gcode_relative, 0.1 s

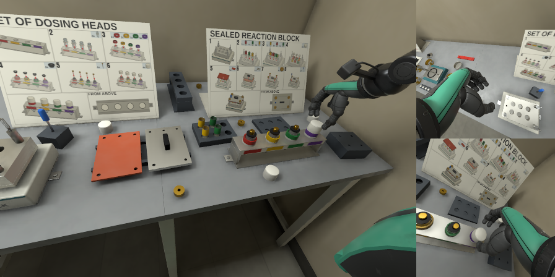R 411 -536 123, 0 0 -100, 92 -39 0, 47, tips 15 16 124, 24 78 125, 6 78 125, -10 40 66, -22 39 60. L 616 380 336, -5 -36 -93, -84 -48 23, 44, tips 15 -17 124, 21 -76 125, 4 -76 125, -12 -76 122, -28 -78 110. Base. Head -26 30. Camera 182 -40 390, 64 -38 -67, -43 -90 10

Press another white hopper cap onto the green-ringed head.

T1 G91 G1 X7.0 Y-11.1 Z5.6 A-0.2 B-0.1 C-1.7 S48.6
T2 G91 G1 X0.0 Y0.0 Z0.0 A0.0 B0.0 C0.0 S43.6
